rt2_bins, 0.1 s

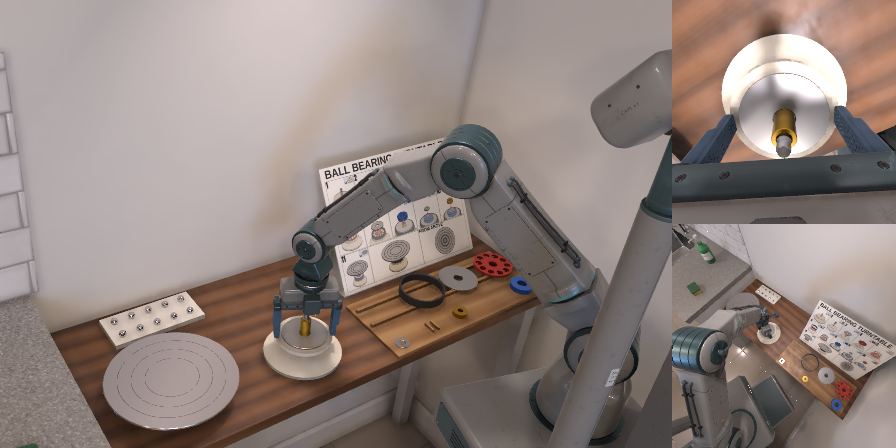R 437 381 64, 1 0 -100, -16 -99 0, 105. Base. Camera -618 807 1060, 77 -34 -54, -34 -93 10

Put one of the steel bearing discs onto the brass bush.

0 128 128 137 128 128 128 14 128 128 128
